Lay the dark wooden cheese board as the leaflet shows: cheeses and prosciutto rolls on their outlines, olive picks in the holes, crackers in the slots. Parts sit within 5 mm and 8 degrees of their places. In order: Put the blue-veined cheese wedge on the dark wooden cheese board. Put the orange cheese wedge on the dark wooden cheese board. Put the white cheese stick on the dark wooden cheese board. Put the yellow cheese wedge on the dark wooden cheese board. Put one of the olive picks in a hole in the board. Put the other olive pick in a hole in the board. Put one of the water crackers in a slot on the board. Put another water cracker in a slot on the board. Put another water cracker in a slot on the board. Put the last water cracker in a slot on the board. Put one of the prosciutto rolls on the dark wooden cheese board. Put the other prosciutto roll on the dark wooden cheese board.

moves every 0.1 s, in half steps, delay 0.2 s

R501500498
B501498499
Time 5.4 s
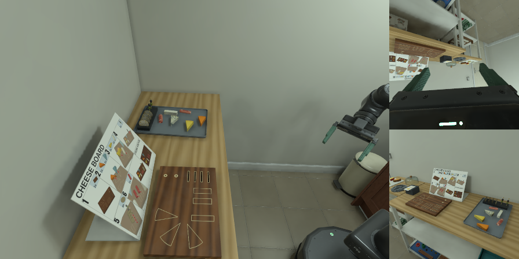C540 R639634384438556445566500425110e733595342

B505494496
B509488492
B514481488
B519475484
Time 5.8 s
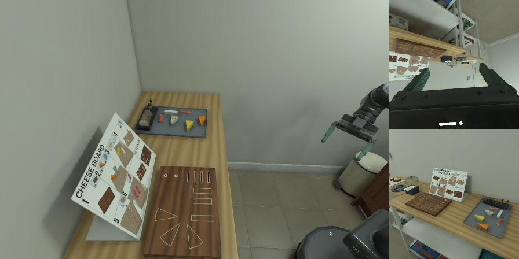C540 R638634385437556446566500424110e732595342

B523469480
B526464476
B529460473
B532455471
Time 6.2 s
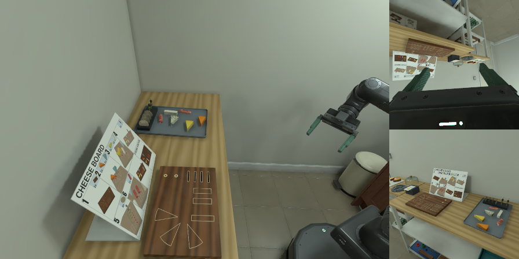C540 R626634397435556449561500421110e720595349

B535451468
B537448466
B539446465
B540444464
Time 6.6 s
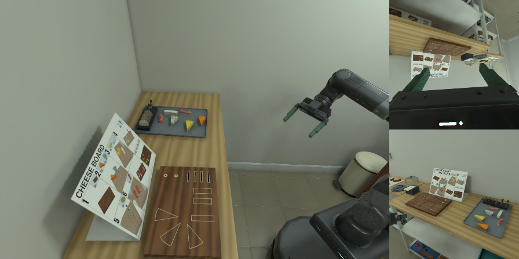C540 R606634423430556456553500415110e692595366

B540443463
B540442462
B541443462
B540444463
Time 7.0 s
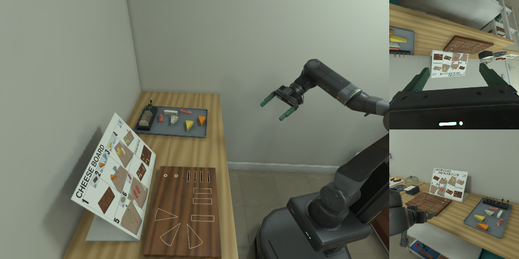C540 R588634452425556465543500410110e667595386

B539446465
B537448467
B535451468
B532455470
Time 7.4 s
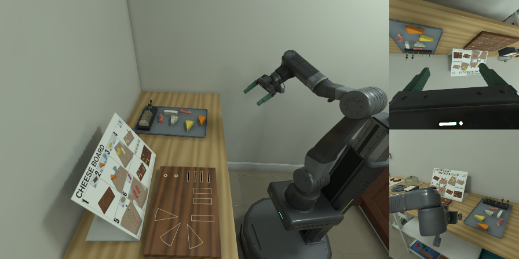C540 R573635482422556473533500405110e645595408

B529460474
B526465477
B522470480
B518475484
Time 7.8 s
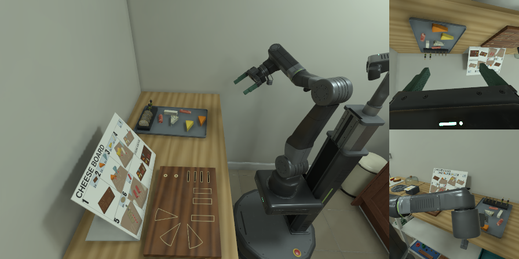C540 R565635506420556479525500403110e630595426

B514481488
B509488491
B505494496
hold
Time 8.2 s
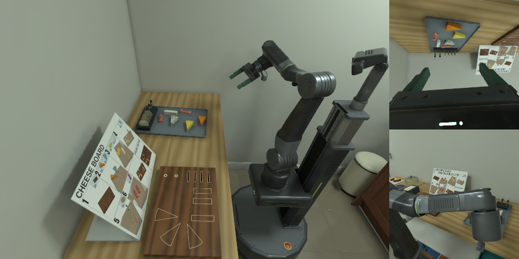C540 R561635518419556483521500402110e623595435

hold
hold
hold
hold
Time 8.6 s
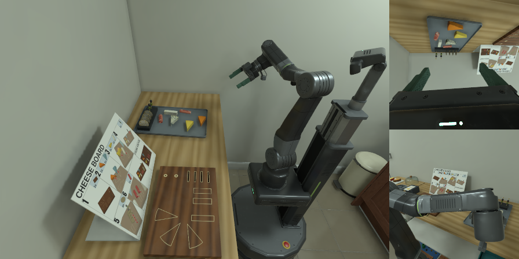C540 R561634518419556483521500402110e623595435

hold
R499492498e500492500
R499480498e500480500
R501466498e500466500
R501456498e500460500
R500448500e500458500
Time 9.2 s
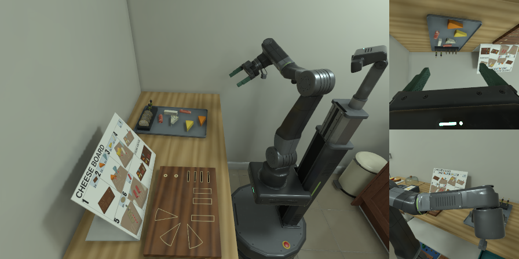C540 R561630518419556483521500402110e623591435

R498450499e500458500
R499456498e500458500
R499458498e500458500
R501458498e500458500
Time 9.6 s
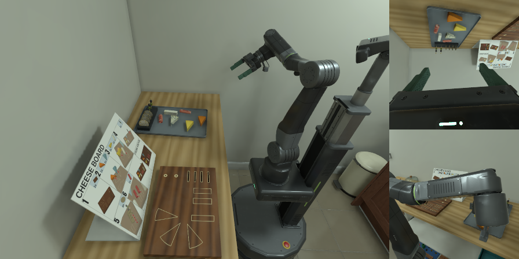C540 R561619518419556483521500402110e623581435

R501460498e500458500
R499458498e500458500
R498458499e500458500
R498458499e500458500
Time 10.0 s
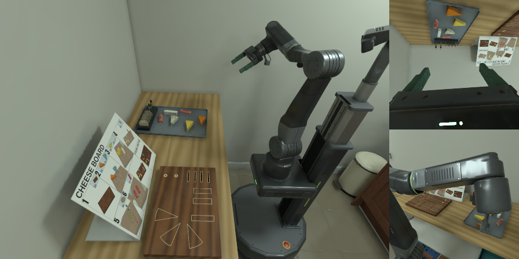C540 R561610518419556483521500402110e623572435

R501458498e500458500
R501458498e500458500
R499460498e500458500
R499468498e500458500
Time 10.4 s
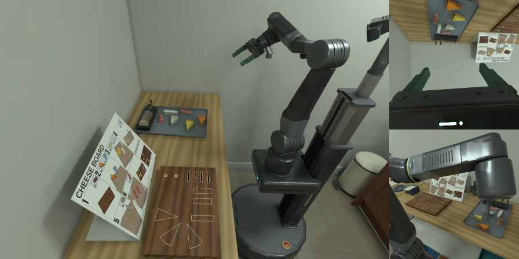C540 R561602518419556483521500402110e623565435

R499482498e500470500
hold
hold
hold
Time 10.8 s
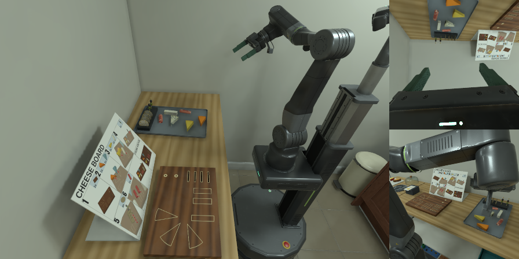C540 R561597518419556483521500402110e623556435

hold
hold
R489506495502488494500
R478516489504476487500
R467528486506464481500
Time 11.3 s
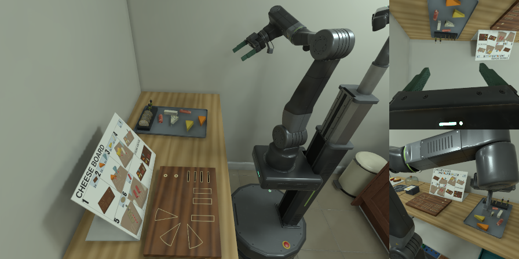C540 R561597518419557482522500402110e623557437

R460534479509454478500
R456536480513450477500
R456536480515450477500
R458536481517450478500
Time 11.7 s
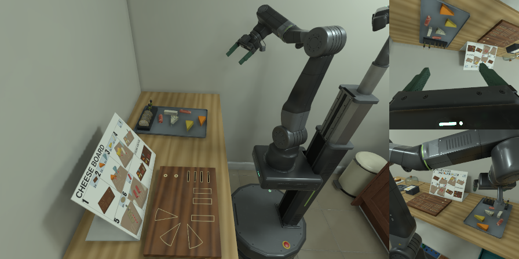C540 R555602515434567466545500411110e620557445

R459536483518450481500
R459536485522450484500
R458538487524450484500
R458536487525450487500
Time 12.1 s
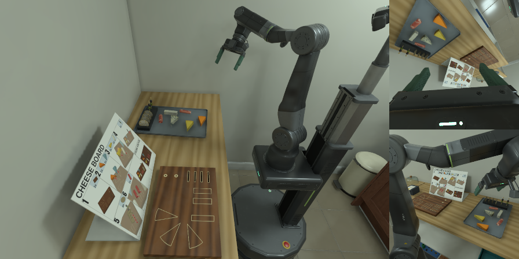C540 R544612512465583455579500438110e609558456

R455536488524450489500
R455536488525450493500
R455538490526450496500
R456536493528450498500
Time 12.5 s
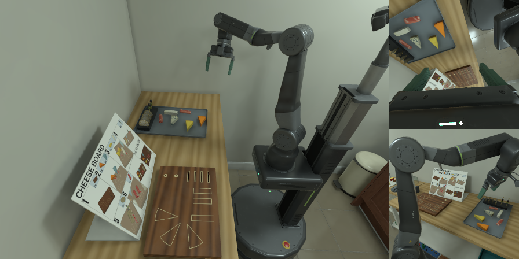C540 R534620510490592463596500473110e599561459

R454536492529450501500
R452536492529450502500
R450534493528450504500
R450534493527450508500
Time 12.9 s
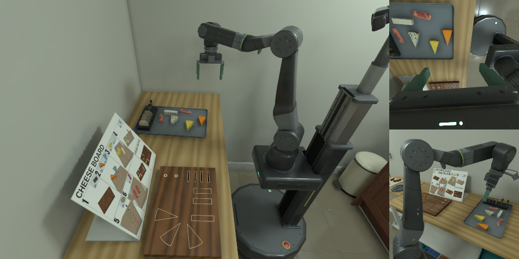C540 R524628508502598482599500511110e592562458

R450536493526450510500
R448536492525450514500
R446534492523450515500
R447534490521450519500
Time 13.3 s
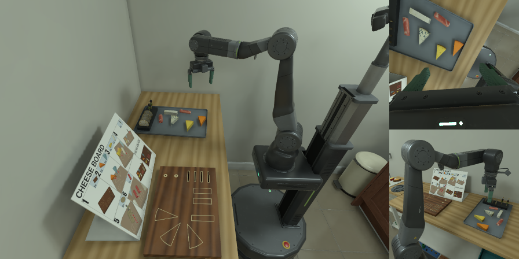C540 R514635507500600500590499544110e589563455

R445534489521450521500
R445534489518450522500
R443534489516452524500
R445534487513452525500
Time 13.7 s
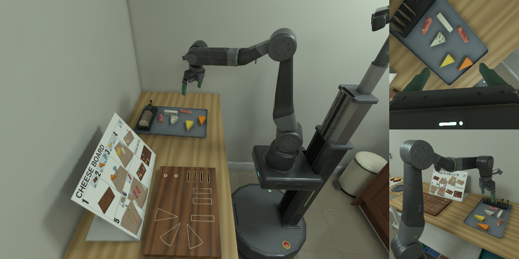C540 R500644505482597515562499578110e587563452

R450530487509454524500
R462522488507466519500
R475514492504478514500
R489506495501488509500
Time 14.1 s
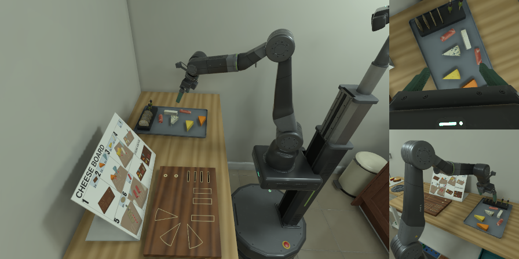C540 R489651503463592514534499594110e585563452

R498500499
hold
hold
hold
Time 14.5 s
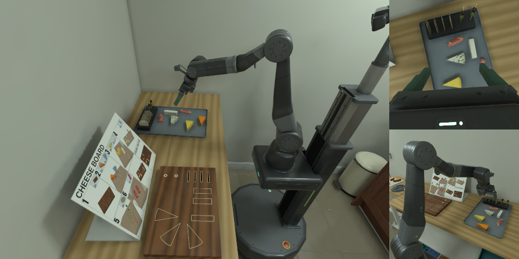C540 R485653502456589512524499597110e585564453

hold
R503498497
hold
hold
R502498499
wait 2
R500514500
R498532501501500504500
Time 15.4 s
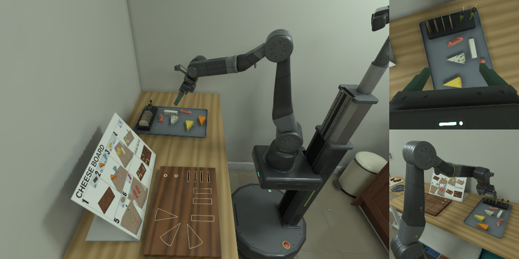C540 R485653502456589512524500597110e585564453

R494550505502500507500
R494560505502498507500
R495562503
R497558503501500504500
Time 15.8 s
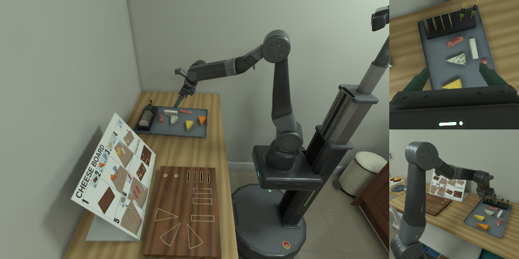C540 R484660502453588512524500597110e582565454

R497552503500500506500
R499550502501500504500
R499542502501500502500
R498532499501498502500
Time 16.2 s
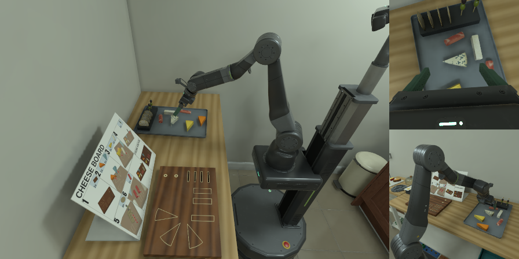C540 R483674504450586512524500597110e574569457

R500516500
hold
hold
hold
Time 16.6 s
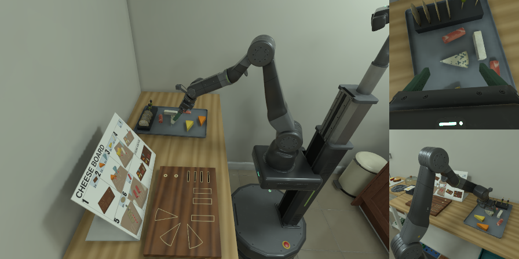C540 R482681504449585512523500597110e572570458

R494510500
R485524502
R480532502
R480532502
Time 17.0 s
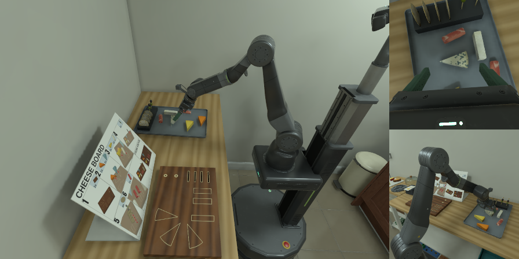C540 R481682504449585512523500597110e569572459

R482532503
R482530503
R484526504
R489520503
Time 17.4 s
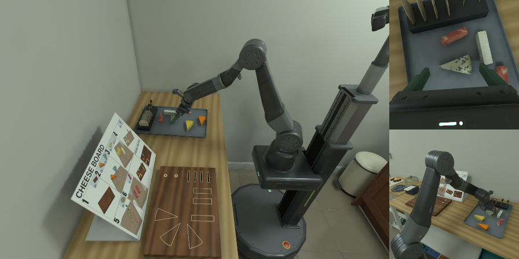C540 R476690505449585512523500597110e562577461

R496512501
hold
R501498498
R501498498499498502470
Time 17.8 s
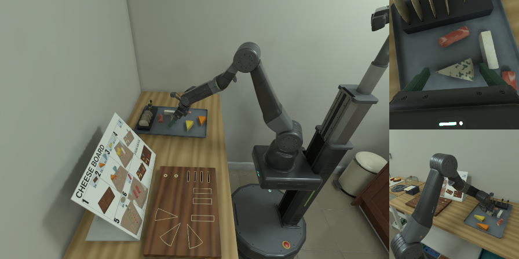C540 R474694506449585512523500597110e560579462

hold
R502498501500500500500
hold
hold
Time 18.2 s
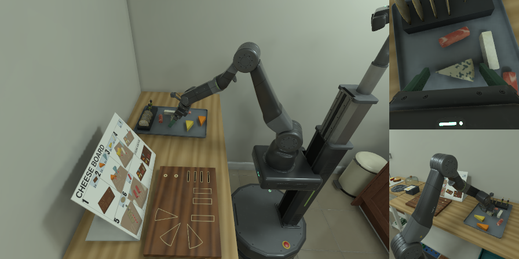C540 R474694506448585511522500598093e560579462

hold
R502498499502500501496
hold
R501498498500500500500
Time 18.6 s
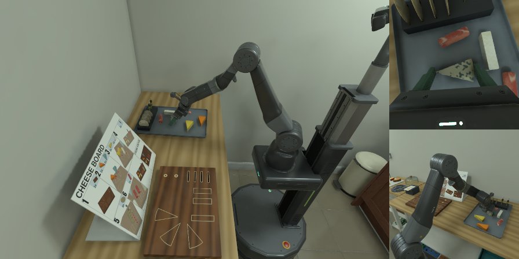C540 R474694506448585512522500598083e560579462

R501498498
hold
R502494499
R501474498
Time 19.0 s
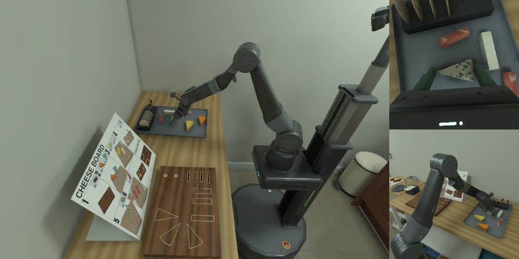C540 R474694506448585512522500598083e560579462

R500452492500498500500
R501446463500488500500
R502452432500478500500
R503466407500472500500
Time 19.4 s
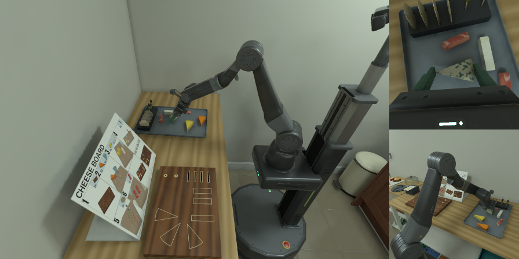C540 R474686503448585510518500598083e564575460

R504480390500468500500
R504488384500464500500
R505488382500464500500
R505486382500464500500
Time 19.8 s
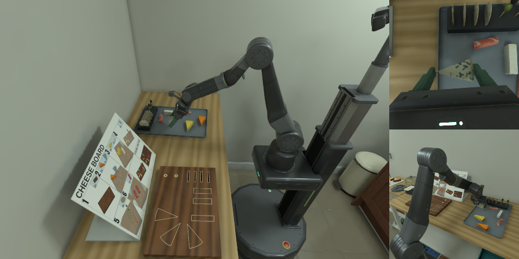C540 R474681480447585498495499600083e569570452

R504486384498464499500
R504488384498464499500
R504488384500464500500
R506488385500464500500
